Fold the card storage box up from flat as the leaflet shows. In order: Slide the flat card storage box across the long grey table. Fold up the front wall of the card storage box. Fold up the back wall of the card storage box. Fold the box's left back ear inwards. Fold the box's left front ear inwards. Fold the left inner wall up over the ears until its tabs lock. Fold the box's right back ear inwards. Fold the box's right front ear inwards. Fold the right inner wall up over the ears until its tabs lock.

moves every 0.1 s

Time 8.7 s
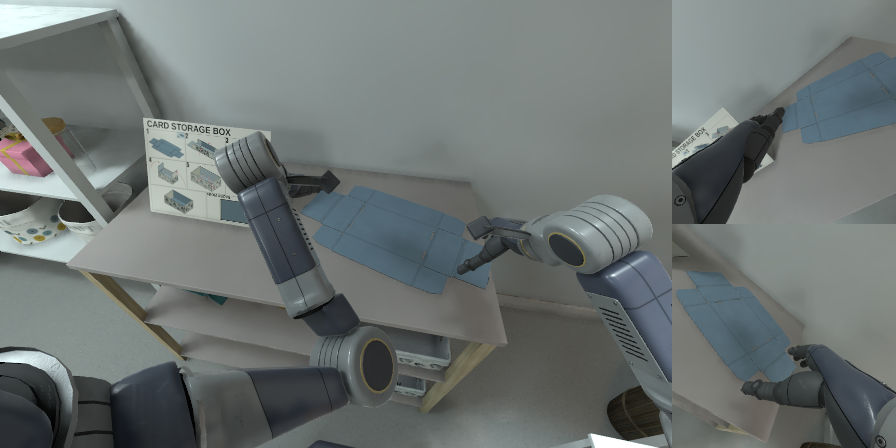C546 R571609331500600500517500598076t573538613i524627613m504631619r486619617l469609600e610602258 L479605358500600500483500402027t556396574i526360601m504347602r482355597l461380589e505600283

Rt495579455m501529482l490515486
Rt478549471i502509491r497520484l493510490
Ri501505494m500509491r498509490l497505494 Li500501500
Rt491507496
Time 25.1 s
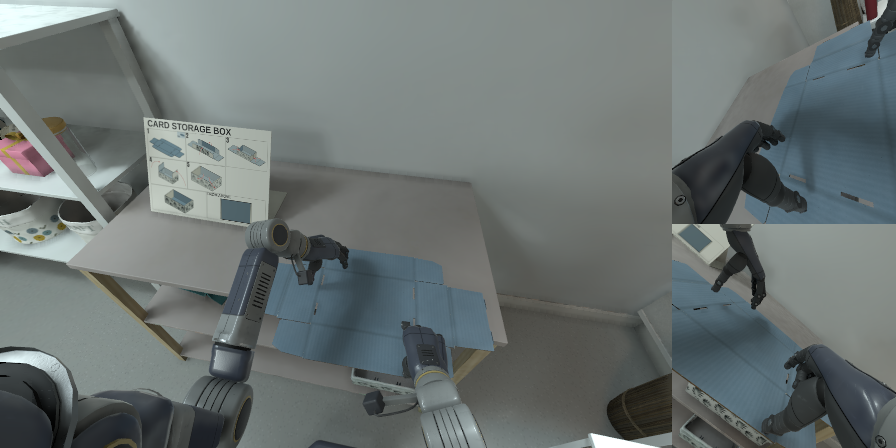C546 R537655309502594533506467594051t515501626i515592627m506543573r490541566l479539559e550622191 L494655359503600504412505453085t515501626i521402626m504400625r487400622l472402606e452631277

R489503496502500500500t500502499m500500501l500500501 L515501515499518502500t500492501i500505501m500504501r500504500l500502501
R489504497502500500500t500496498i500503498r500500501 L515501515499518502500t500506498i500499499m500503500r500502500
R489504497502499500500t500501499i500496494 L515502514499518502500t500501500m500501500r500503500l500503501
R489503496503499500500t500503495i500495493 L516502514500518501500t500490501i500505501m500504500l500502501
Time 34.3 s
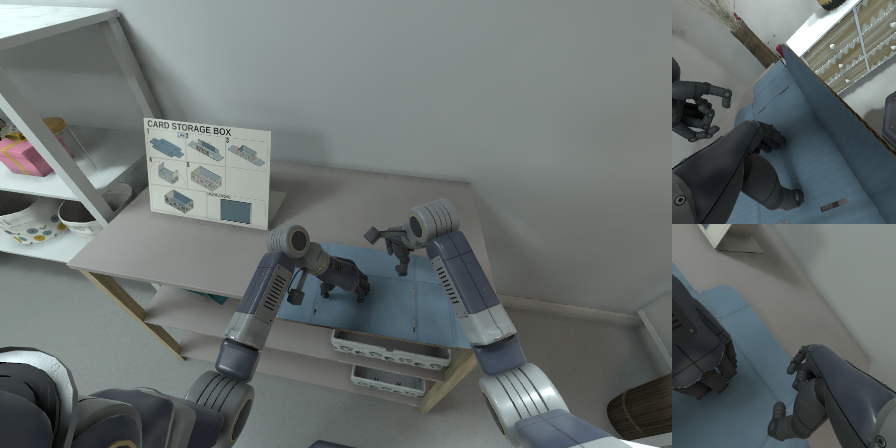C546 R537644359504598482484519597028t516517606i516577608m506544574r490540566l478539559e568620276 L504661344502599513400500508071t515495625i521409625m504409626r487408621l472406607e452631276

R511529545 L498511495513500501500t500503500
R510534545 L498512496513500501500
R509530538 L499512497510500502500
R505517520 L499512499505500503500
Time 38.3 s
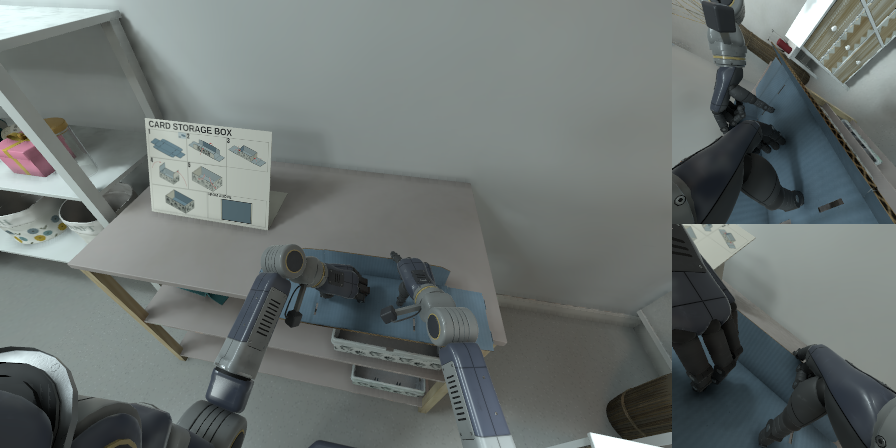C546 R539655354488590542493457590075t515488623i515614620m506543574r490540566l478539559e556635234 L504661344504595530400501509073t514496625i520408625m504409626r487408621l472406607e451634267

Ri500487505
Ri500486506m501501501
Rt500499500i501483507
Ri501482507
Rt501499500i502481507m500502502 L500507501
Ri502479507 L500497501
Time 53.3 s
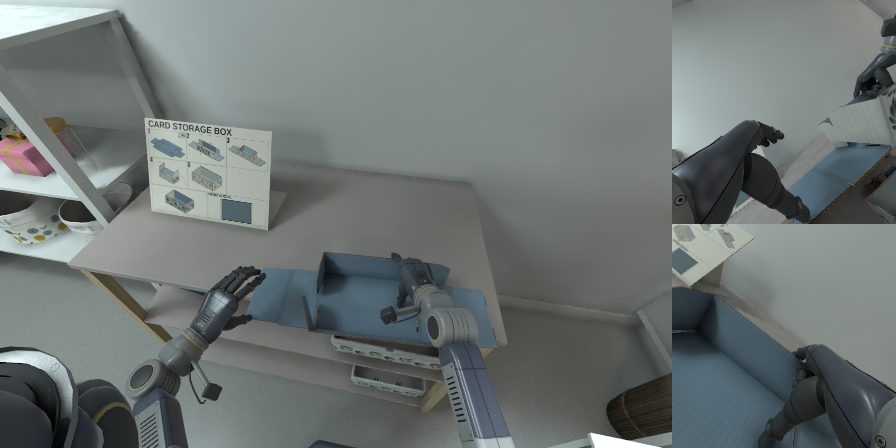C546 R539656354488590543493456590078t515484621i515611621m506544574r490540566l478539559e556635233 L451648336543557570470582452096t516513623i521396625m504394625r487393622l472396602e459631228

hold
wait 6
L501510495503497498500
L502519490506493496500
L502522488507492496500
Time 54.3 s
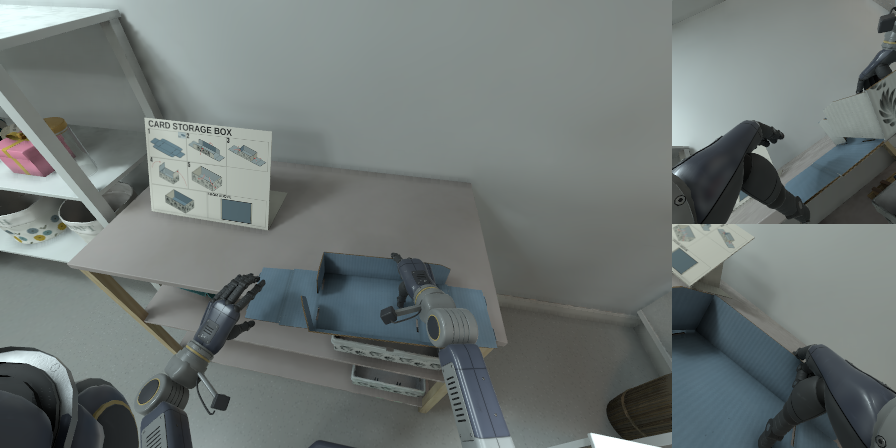C546 R539656354488590543493456590078t515484621i515611621m506544574r490540566l478539559e556635233 L451653334541551576476586455096t516513623i521396625m504394625r487393622l472396602e461630226

L502521490506493497500
L502513501503496498500
L503504512
L503500517
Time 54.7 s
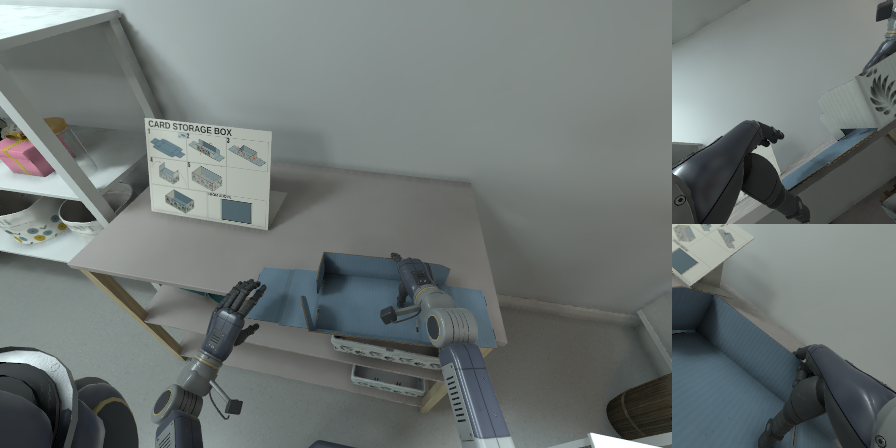C546 R539656354488590543493456590078t515484621i515611621m506544574r490540566l478539559e556635233 L452658335538547580480588458096t516513623i521396625m504394625r487393622l472396602e462629226

L503499517
L502490510500502501500
L502481503500504501500
L503472500499508501500
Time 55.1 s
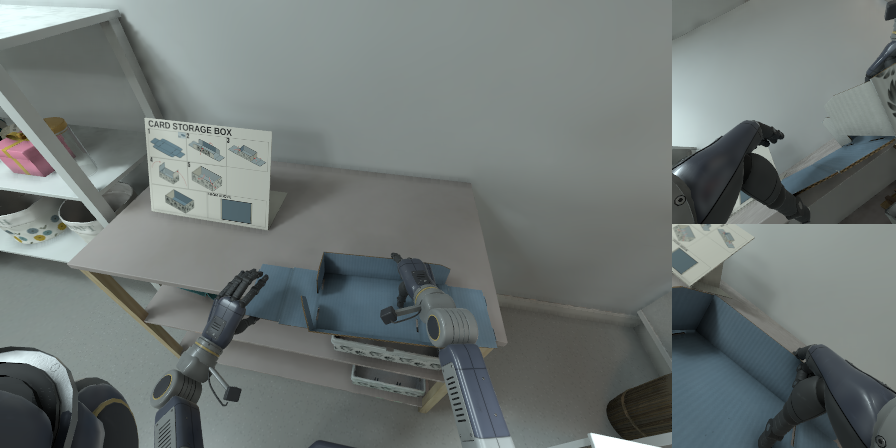C546 R539656354488590543493456590078t515484621i515611621m506544574r490540566l478539559e556635233 L453652339541547578478588458096t516513623i521396625m504394625r487393622l472396602e460630228

L506467501497512502500t499499500
L511463502495516503500
L517462501493519505500
L524463501493519507500
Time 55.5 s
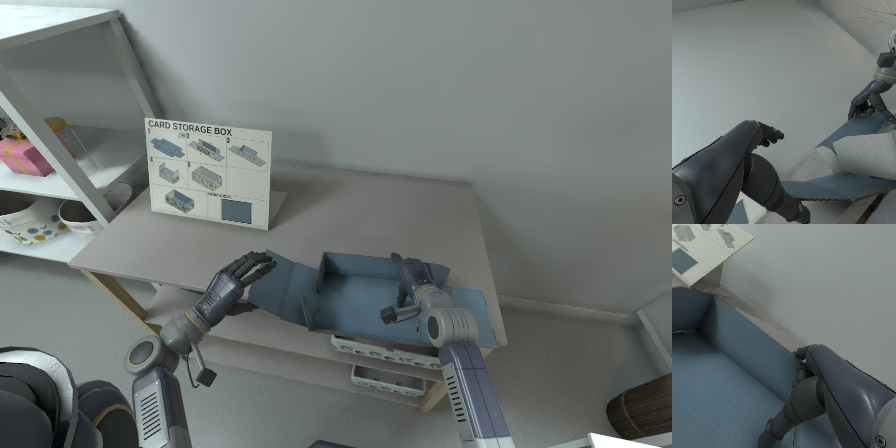C546 R539656354488590543493456590078t515484621i515611621m506544574r490540566l478539559e556635233 L459636338556556561461583459096t516514622i521396625m504394625r487393622l472396602e457632233

L530465502493519508500t499498501
L534469503493518508500t499497501
L538474503493517507500
L540479502495514506500
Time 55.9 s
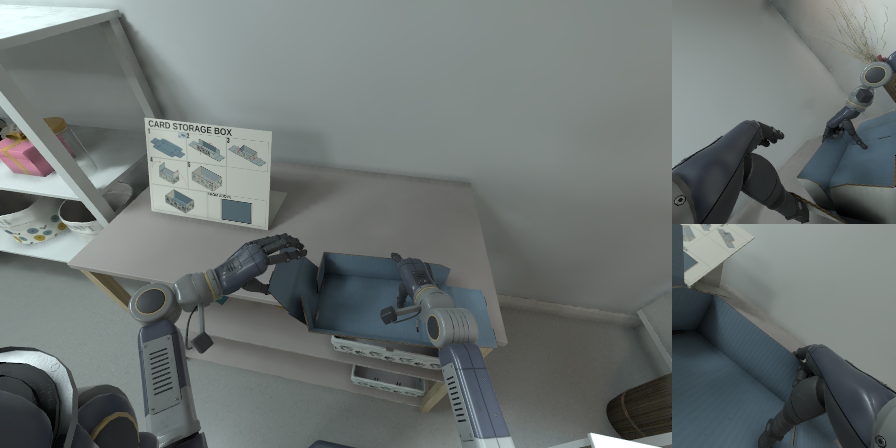C546 R539656354488590543493456590078t515484621i515611621m506544574r490540566l478539559e556635233 L475623338562569539442573464096t515512623i521396625m504394625r487393622l472396602e453635245

L540483502496511506500t499498500
L540486502497509505500
L540490502498507503500
L538495502499505501500t501498500
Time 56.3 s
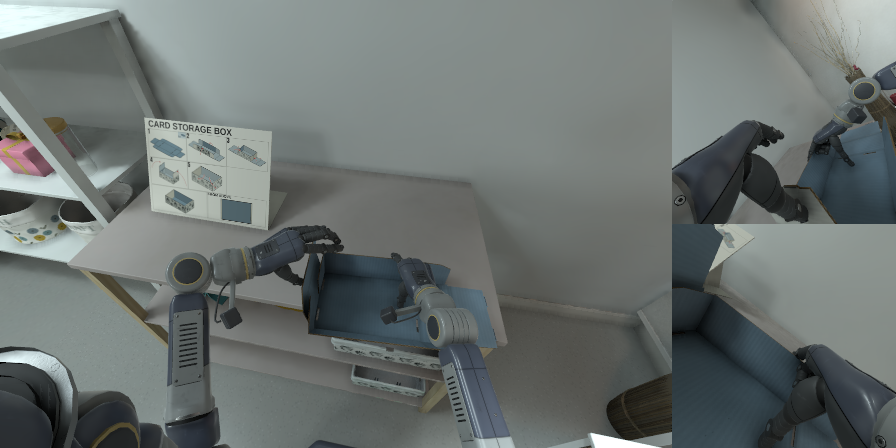C546 R539656354488590543493456590078t515484621i515611621m506544574r490540566l478539559e556635232 L493618339561574527432567469096t514511623i521396625m504394625r487393622l472396602e451635254

L530498501500503501500t501498500
L502501498500496502500t501498500
L472503495499488503500t501497500
L458505493497484503500
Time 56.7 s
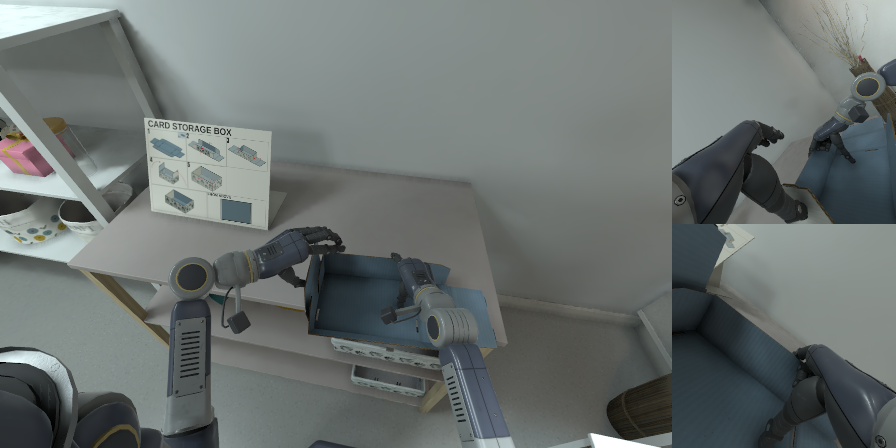C546 R539656353488590543493456590079t515484621i515611621m506544574r490540566l478539559e555635232 L489619338555577532434564461096t514509622i521396625m504394625r487393622l472396602e450635250

L454507493496483503500
L450511494495482502500t502499500
L447514495494481500500t501500501
L445516495494481499500t500503501
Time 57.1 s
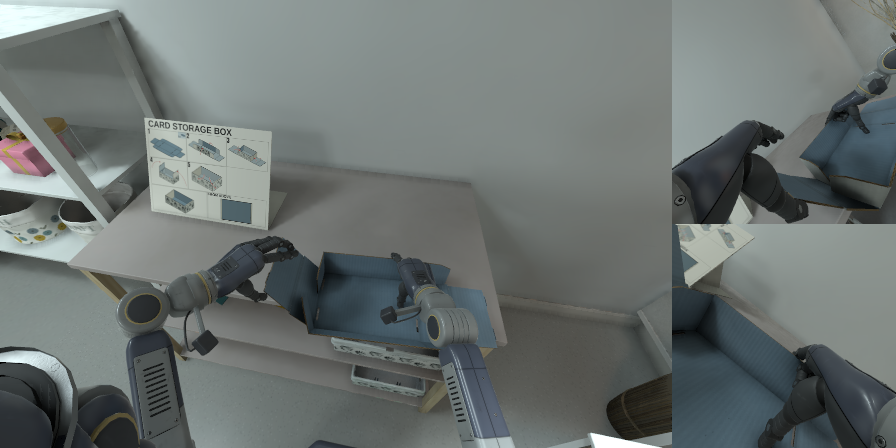C546 R539656354488590543493456590078t515484621i515611621m506544574r490540566l478539559e556635233 L465624335544580540447559439096t516508623i521396625m504394625r487393622l472396602e453634240

Rm500503504 L445517494493481499500t499504500
L450525494490480499500
L457533494488479498500
Rm500503503 L468541492487477497500t500501500
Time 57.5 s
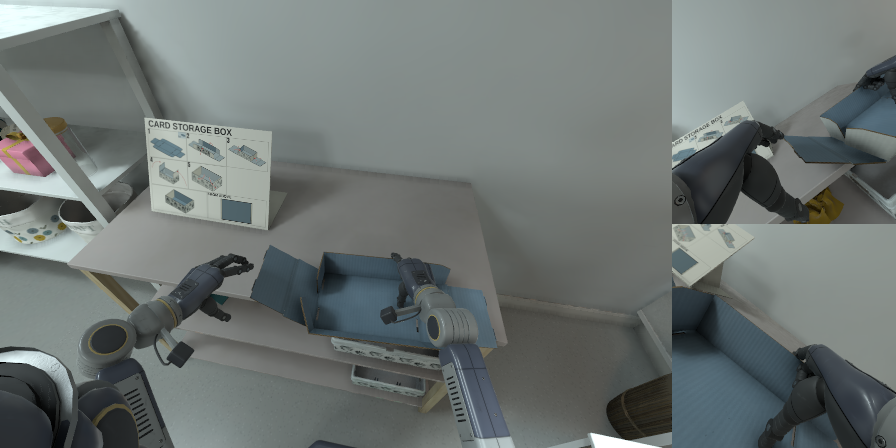C546 R539656354488590543493456590078t515484621i515611621m506543575r490540566l478539559e556635233 L444637332534585539472549418096t515512623i521396625m504394625r487393622l472396602e457633235

L479542490487477497500
L491527493492485498500
hold
L501501501
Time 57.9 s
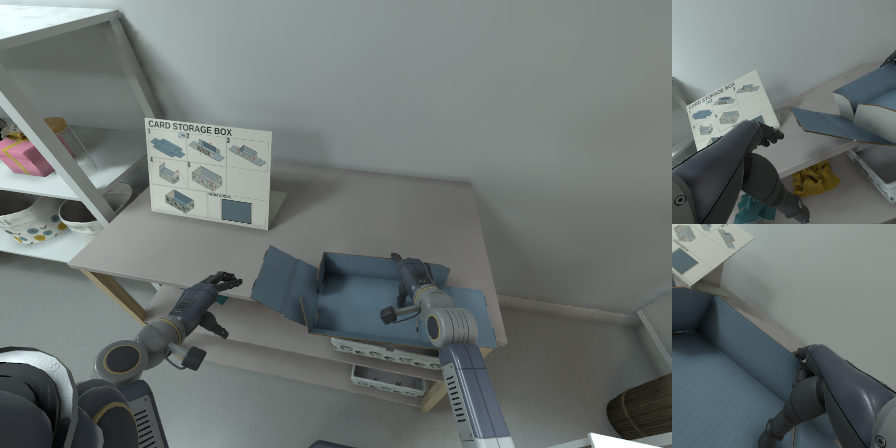C546 R539656354488590543493456590078t515484621i515611621m506543575r490540566l478539559e556635233 L440647330530588537489541410096t515513623i521396625m504394625r487393622l472396602e460630226

hold
hold
hold
Rm500504502
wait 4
Rm500503504
hold
Rm499502504
Rt502500500
hold
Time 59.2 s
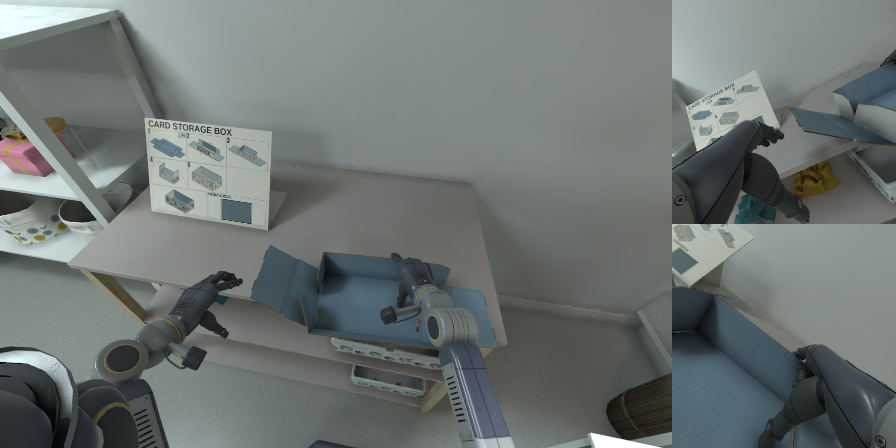C546 R539656354488590543493456590078t515484621i515611621m506543575r490540566l478539559e556635233 L440647330529588537489541410096t515512623i521396625m504394625r487393622l472396602e460630226

Rt501500500m500503503
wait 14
Rt500501500
Rm500503502
hold
Rt500499500
Rm500503503
hold
hold
hold
hold
hold
hold
Rt501500500
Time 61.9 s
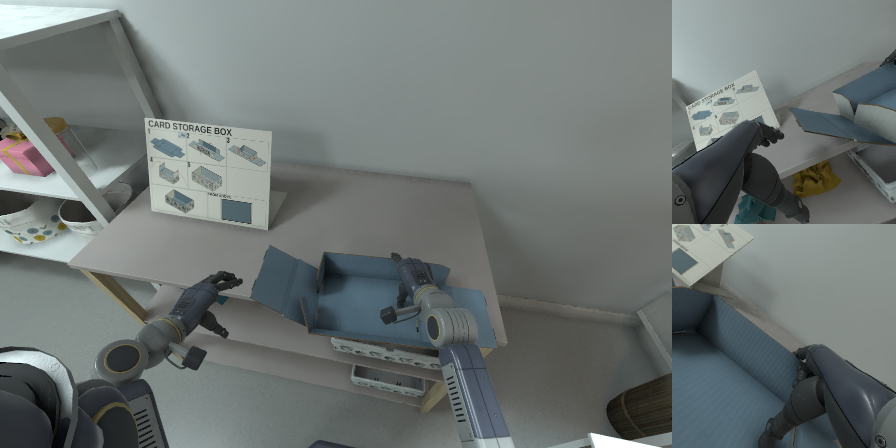C546 R539656354488590543493456590078t514484621i515611621m506544574r490540566l478539559e556635233 L440647330529588537489541410096t515512623i521396625m504394625r487393622l472396602e460630226

hold
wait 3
Rm500503504 Le493499495
Le487498491
Le485498490
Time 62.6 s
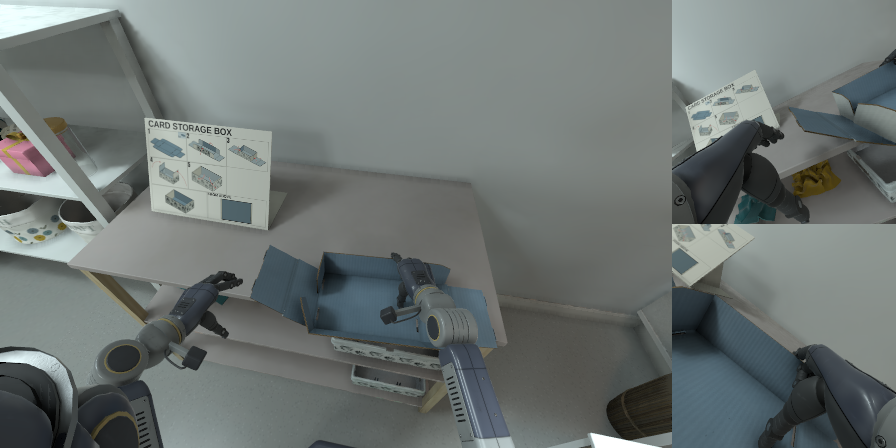C546 R539656354488590543493456590078t514484621i515611621m506544575r490540566l478539559e556635233 L440647330529588537489541410096t515512623i521396625m504394625r487393622l472396602e457629224

Rm500503503 Le484497490
Le483496489
Le482495489
Le480495489
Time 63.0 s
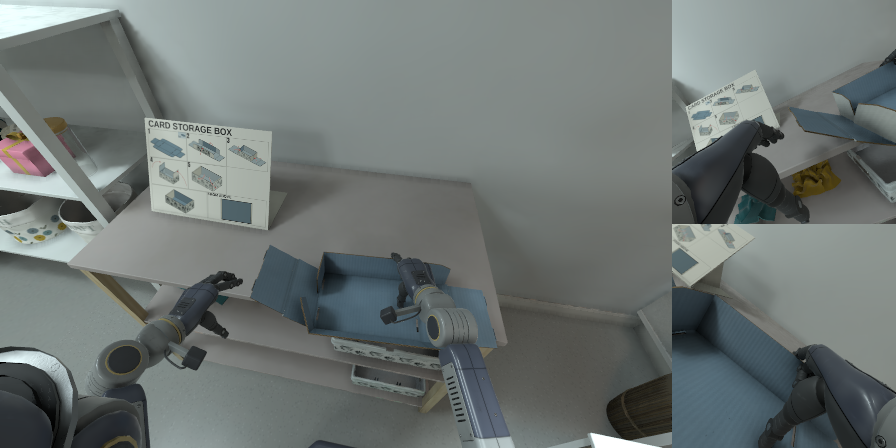C546 R539656354488590543493456590078t514484621i515611621m506544574r490540566l478539559e556635233 L440647330529588537489541410096t515512623i521396625m504394625r487393622l472396602e450628220

Le479494489
Le477492489
Rt502500500 Le475491490
Le474490490
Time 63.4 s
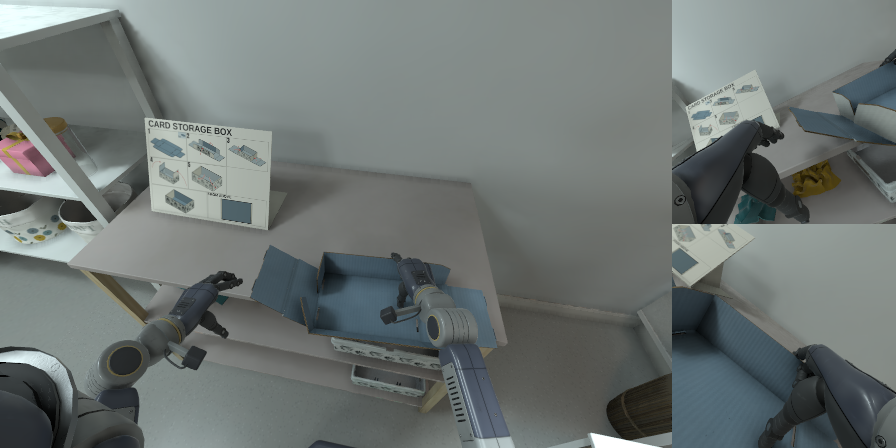C546 R539655354488590543493456590078t515484620i515611621m506544574r490540566l478539559e556635233 L440646330529588537488541410096t515512623i521396625m504394625r487393622l472396602e440625215

Ri502480506m499503503 Le472488491
Le470487492
Rt501500500 Le469485493
L501501500e469484495
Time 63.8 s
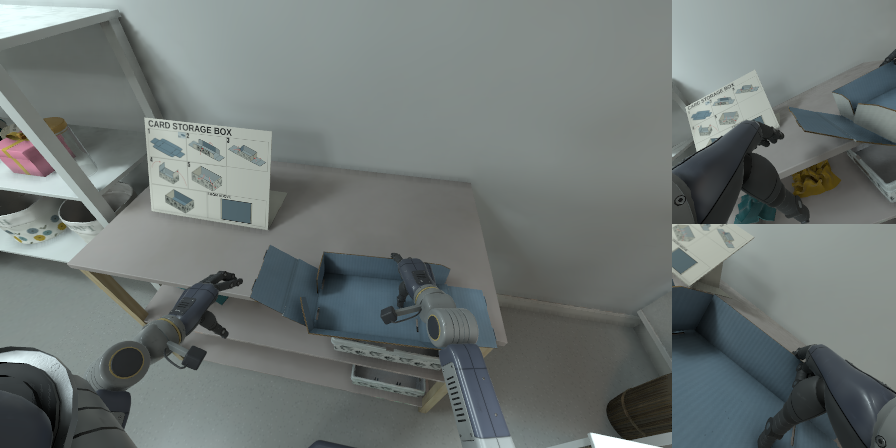C546 R539656354488590543493456590078t515484621i516610622m506543574r490540566l478539559e556635233 L440646330529588537488541410096t515512623i521396625m504394625r487393622l472396602e426619212

Rm500503503 L506502499500500499500e479487496
L513504498500501497500e492493497
L516505497501502496500
Ri500481506 L517506496501502496500
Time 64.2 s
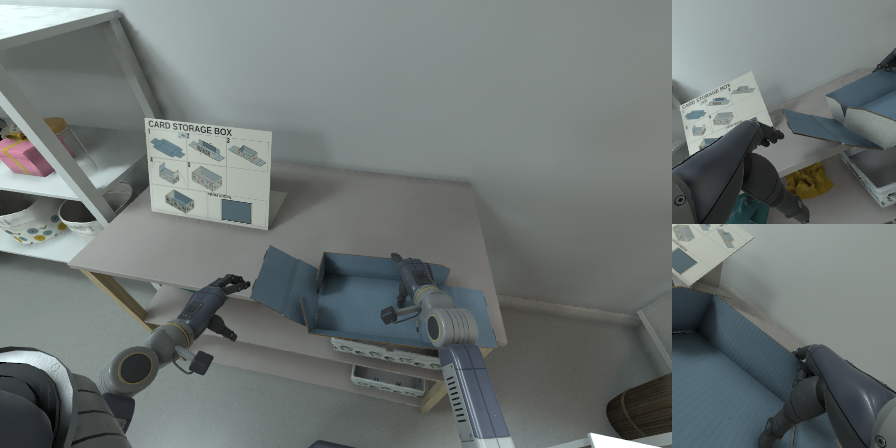C546 R539656354488589543493456590078t515484620i516610622m506543574r490540566l478539559e556635233 L445648328534587537489543410096t515512623i521396625m504394625r487393622l472396602e421615210

L521497496
L527485497500500501500
Ri500479506m500503503 L531479497500499503500
L532479496500498504500
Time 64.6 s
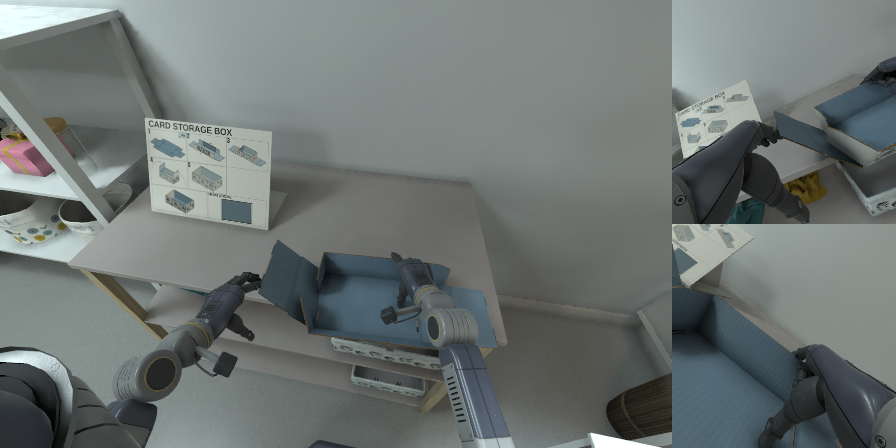C546 R539656354488589543493456590078t515484620i515611621m506543574r490540566l478539559e556635233 L457642327532587537489543410096t515512623i521396625m504394625r487393622l472396602e426616209

Rt500500499 L533481496500498505500i500498499
Rt500500499 L534483497500498505500i500497499
Rt500499500 L534488496501497506500
L534494496502496508500
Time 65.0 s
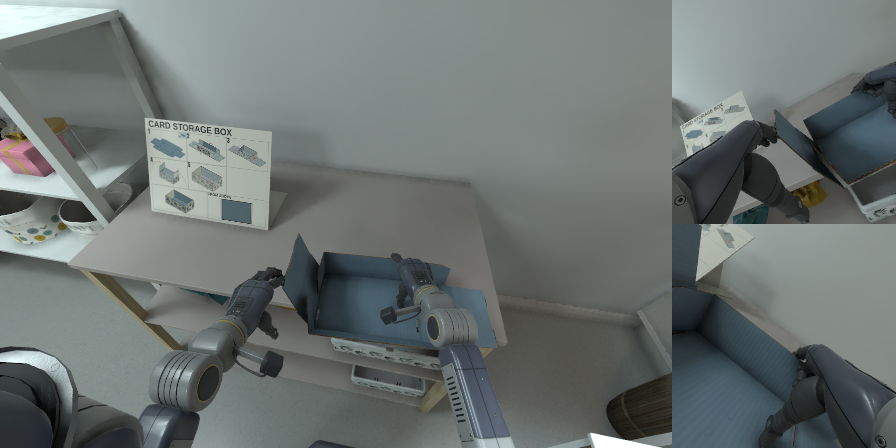C546 R539656354488589543493456590077t515484620i515610622m506544574r490540566l478539559e556635233 L471636325523589540489543410096t515512623i521394624m504394625r487393622l472396602e438619208

L535498496503496509500i500498499
L535502496503496510500
L535505496504496509500
L535508495506497506500
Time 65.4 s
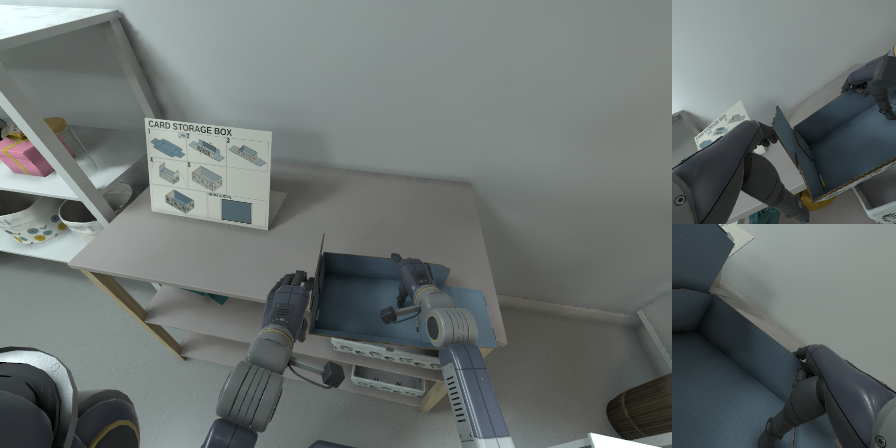C546 R539656354488590543493456590078t515484621i515609622m506544574r490540566l478539559e555635233 L485637323508588546490547412096t515512623i520396625m504394625r487393622l472396602e451619205

L534511494507499503500i501497499e522488487
L528512498504501501500i502497499e509497497
Rm500503502 L519510505501502501500i503496499e500508510
L511507513498502502500e492520524
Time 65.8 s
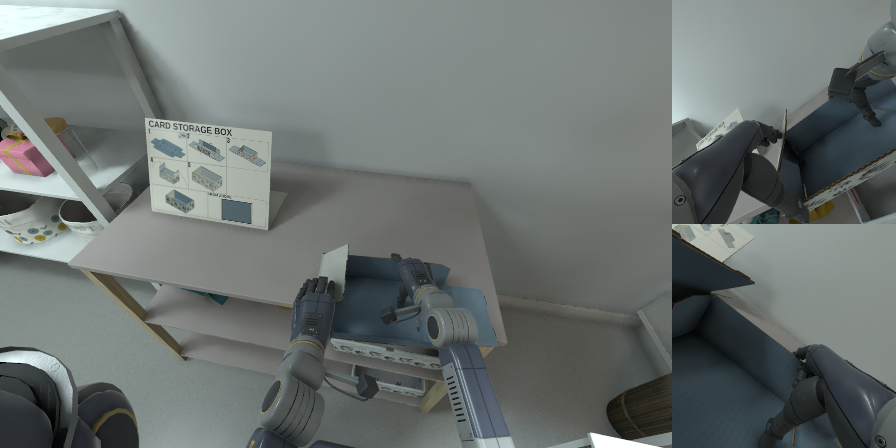C546 R539656354488590543493456590078t514483620i515609622m506544574r490540566l478539559e556635233 L495641324506586550489551414096t515513623i520393623m504394625r487393622l472396602e458617204

L507504519496502503500i503498499
L506503522495503504500i503500500
L507504521494503505500i503501500
L509505519491503510500t500498501i502502501
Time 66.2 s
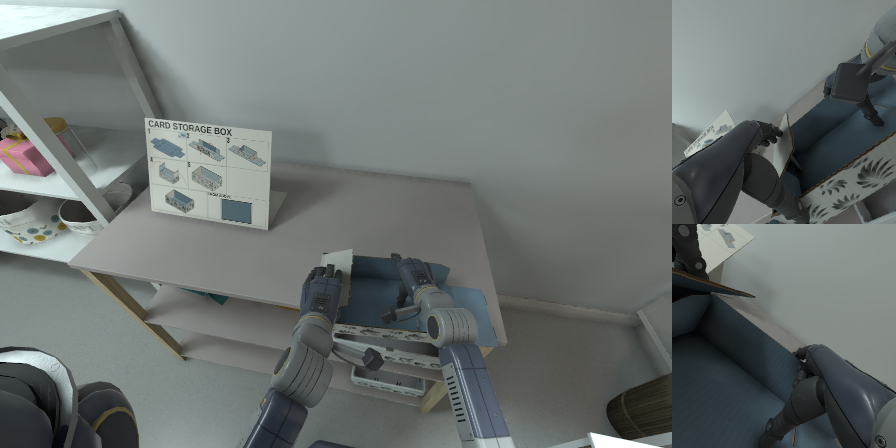C546 R539656354488590543493456590078t514483620i515609622m506544574r490540566l478539559e556635233 L498642332501590543483543411096t514514622i522392623m504394625r487393622l472396602e455627219

Rt501500500m500502503 L510509514487506515500
L509515509485510517500i501502501
L505518503484516515500t502496501i501503501
L496514495487524509500t502496501i500503501
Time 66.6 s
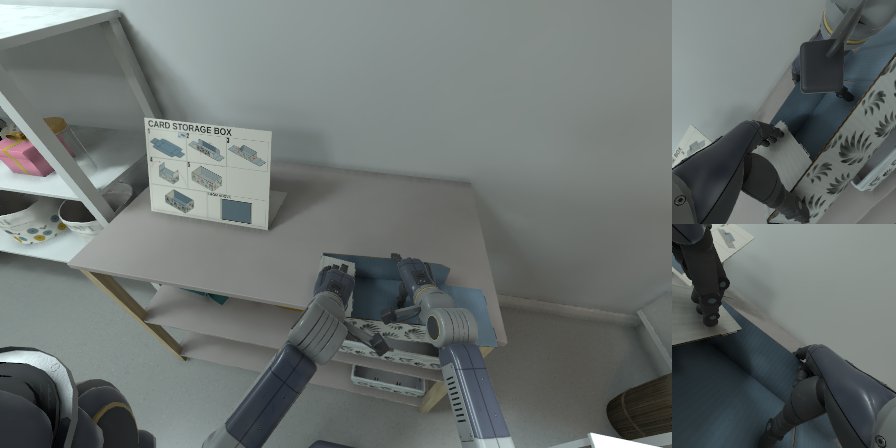C546 R539655353488590543493456590078t514483620i515609622m506543574r490540566l478539559e555635232 L499647333486596525458518411096t515512623i523394624m503392624r487393622l472396602e448635245

L488509491490529502500t500497501i499506502m501502501r500506500l500503502
Rt502501500 L485505492491530498500t499492502i498509502m501508501r500512500l501508504
L487503497492530497500t499488503i499511502m501510501
L492506504493528496500t499485503i499510501m500508501
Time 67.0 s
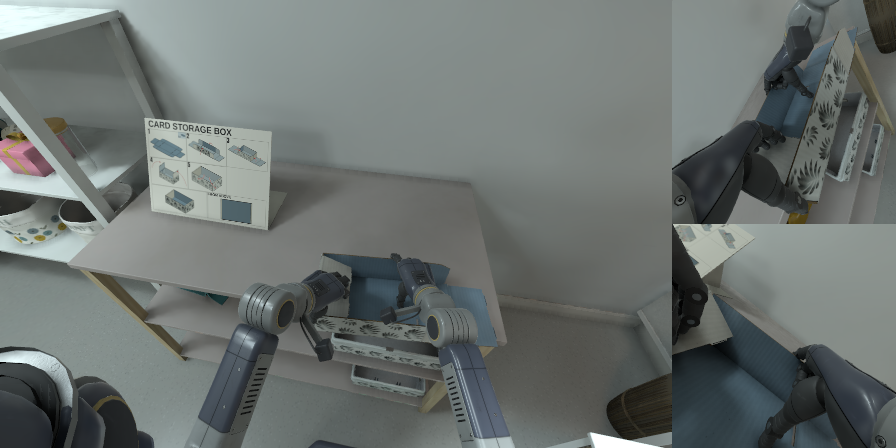C546 R539655354488590543493456590077t515484620i515609622m506544574r490540566l478539559e555635233 L495649331499598517423510437087t517504625i521405626m504398625r487401621l473403606e451635242

L497509509494527496500t499482503i499510501m500506501
L501510511494527496500t498476503i499510501m500506501
L503510513494527495500t498470501i500511500m500507500
Rm500503503 L506510513495527495500t497470500i500511500m500506500
